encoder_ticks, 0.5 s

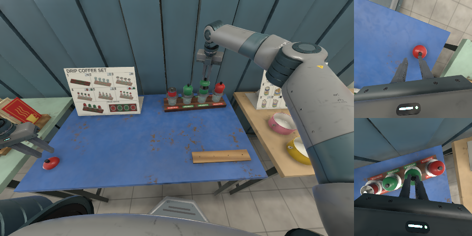R joints 98 9 -95 51 88 -84 55, 825 -90 211, 20 -5 -98, -24 -97 0, 14. L joints 105 111 -107 117 84 -89 -137, 298 645 90, 1 0 -100, -59 81 -1, 36. Torso joints 683. Base. Head 7 49. Camera 132 12 606, 65 7 -75, 12 -99 0
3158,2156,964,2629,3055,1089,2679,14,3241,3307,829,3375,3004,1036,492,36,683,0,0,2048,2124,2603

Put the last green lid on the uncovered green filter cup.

3158,2156,964,2628,3055,1089,2679,0,3223,3334,814,3343,2988,1067,437,36,683,0,0,2048,2124,2603
